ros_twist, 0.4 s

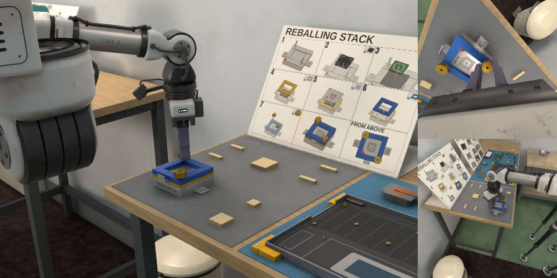R 545 360 56, 0 -1 -100, 28 96 -1, 25. Base. Camera 189 -650 471, 36 87 -34, 92 -40 -5

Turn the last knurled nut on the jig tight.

twist: {linear: {x: -0.001, y: -0.001, z: 0.000}, angular: {x: 0.00, y: 0.00, z: -0.81}}
gripper: {position: 0.000}
cmd_vel: {linear: {x: 0.000, y: 0.000}, angular: {z: 0.000}}
